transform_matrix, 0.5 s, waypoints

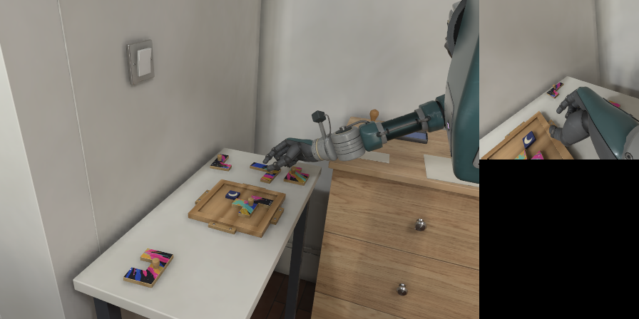R 459 -378 85, 69 45 -57, 56 -83 2, 15, tips 16 26 124, 15 68 125, 6 43 74, -10 40 66, -21 39 60. Base. Camera 167 529 550, 35 -83 -43, -92 -40 3
matrix: 0.462 0.562 0.686 0.459 0.334 -0.827 0.453 -0.378 0.821 0.020 -0.570 0.085; gripper: 0.015; thumb: 0.016 0.026 0.124; index: 0.015 0.068 0.125; middle: 0.006 0.043 0.074; ring: -0.010 0.040 0.066; little: -0.021 0.039 0.060
base: 0.000 0.000 0.000

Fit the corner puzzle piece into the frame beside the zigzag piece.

matrix: 0.264 0.914 0.309 0.471 0.603 -0.406 0.687 -0.477 0.753 0.005 -0.658 0.079; gripper: 0.016; thumb: 0.016 0.025 0.124; middle: 0.006 0.044 0.074; little: -0.021 0.039 0.059
